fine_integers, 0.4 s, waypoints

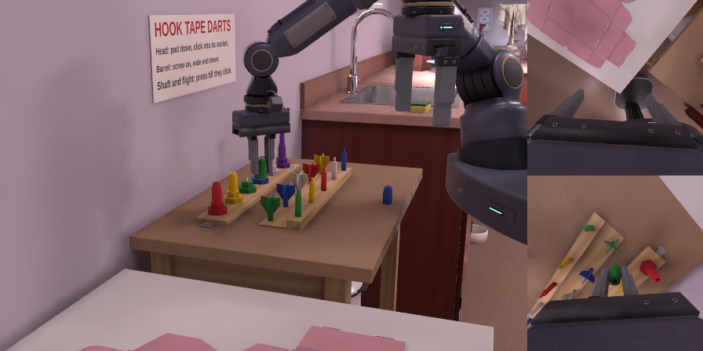R 562 -199 950, -1 0 -100, 97 24 0, 21. L 431 271 1139, 0 0 -100, 0 -100 0, 110. Camera 781 1034 1266, -17 -95 -26, -98 18 0
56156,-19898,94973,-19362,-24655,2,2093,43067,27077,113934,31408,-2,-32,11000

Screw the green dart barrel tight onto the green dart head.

56602,-30157,95083,-8553,-30191,5,0,43078,27040,113937,31419,-3,-26,11000
